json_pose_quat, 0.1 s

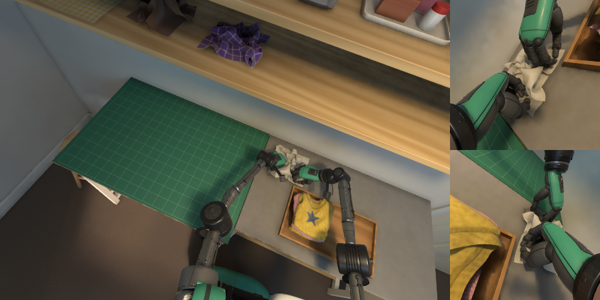R 673 -103 13, -1 2 -100, 26 97 2, 1, tips 17 45 118, 21 59 123, 4 64 123, -12 65 122, -27 67 109. L 704 26 13, 2 -3 -100, -75 66 -3, 7, tips 16 -42 119, 21 -61 123, 4 -67 124, -12 -66 121, -27 -68 109. Base. Camera 162 253 1007, 49 4 -87, 28 -95 12
{"right": {"position": [0.673, -0.103, 0.013], "rotation": [0.004, -0.132, -0.991, -0.008], "gripper": 0.001, "thumb": [0.017, 0.045, 0.118], "index": [0.021, 0.059, 0.123], "middle": [0.004, 0.064, 0.123], "ring": [-0.012, 0.065, 0.122], "little": [-0.027, 0.067, 0.109]}, "left": {"position": [0.704, 0.026, 0.013], "rotation": [0.003, -0.410, 0.912, -0.016], "gripper": 0.007, "thumb": [0.016, -0.042, 0.119], "index": [0.021, -0.061, 0.123], "middle": [0.004, -0.067, 0.124], "ring": [-0.012, -0.066, 0.121], "little": [-0.027, -0.068, 0.109]}, "base": [0.000, 0.000, 0.000]}

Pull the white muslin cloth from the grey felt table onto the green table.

{"right": {"position": [0.672, -0.106, 0.010], "rotation": [0.005, -0.133, -0.991, -0.006], "gripper": 0.000, "thumb": [0.017, 0.050, 0.117], "index": [0.021, 0.056, 0.122], "middle": [0.004, 0.059, 0.123], "ring": [-0.012, 0.063, 0.122], "little": [-0.027, 0.063, 0.109]}, "left": {"position": [0.702, 0.028, 0.012], "rotation": [0.002, -0.410, 0.912, -0.015], "gripper": 0.000, "thumb": [0.016, -0.046, 0.119], "index": [0.021, -0.056, 0.122], "middle": [0.004, -0.063, 0.123], "ring": [-0.012, -0.062, 0.121], "little": [-0.027, -0.064, 0.109]}}
